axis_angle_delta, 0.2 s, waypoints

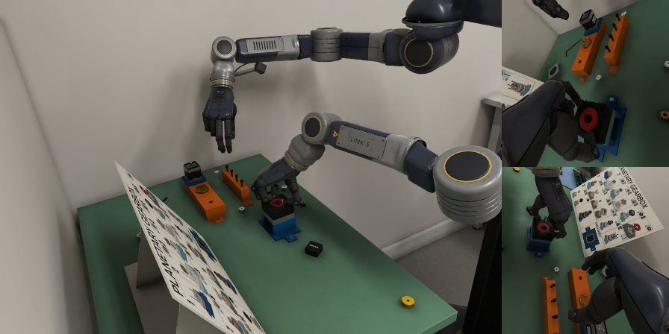R 509 -449 172, 0 0 -100, 57 82 0, 68, tips 15 5 125, 24 88 125, 6 88 125, -10 40 66, -21 39 60. L 481 -252 69, 2 3 -100, -70 71 1, 28, tips 16 -18 107, 17 -76 107, 6 -45 65, -10 -41 59, -22 -41 53. Base. Camera 846 462 607, -35 -81 -47, -90 44 -9

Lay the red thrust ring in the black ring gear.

right position: 0.0 0.0 0.0; gripper: 6.9; thumb: 0.0 0.0 0.0; index: 0.0 0.0 0.0; middle: 0.0 0.1 0.0; ring: 0.0 0.0 0.0; little: 0.0 0.0 -0.1
left position: 0.0 0.0 0.6; rotation: 0.71 0.67 -0.21 0.1; gripper: 2.8; thumb: 0.0 0.0 0.0; index: 0.0 -0.1 0.1; middle: 0.0 0.0 0.0; ring: 0.0 0.0 0.0; little: 0.0 0.0 0.0
base: 0.0 0.0 0.0
